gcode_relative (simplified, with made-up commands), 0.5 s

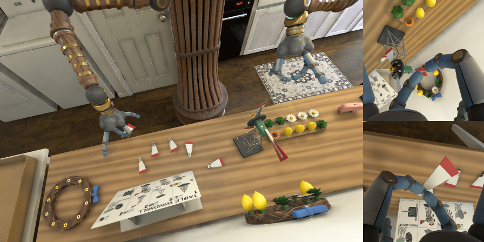R 614 -596 937, 26 2 -97, 58 80 17, 8, tips 0 -14 162, 135 0 164, 0 13 163, -137 0 165. L 649 235 1151, 64 -1 -77, -2 100 -3, 13, tips 0 16 163, 146 0 157, 0 -16 163, -146 0 158. Base. Camera 1043 -287 1754, -47 2 -88, 20 97 -9

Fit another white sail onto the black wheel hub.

T1 G91 G1 X10.7 Y105.5 Z12.3 A-6.3 B-13.0 C15.4 S0.0
T2 G91 G1 X0.0 Y0.4 Z-0.1 A0.0 B0.0 C0.0 S12.1
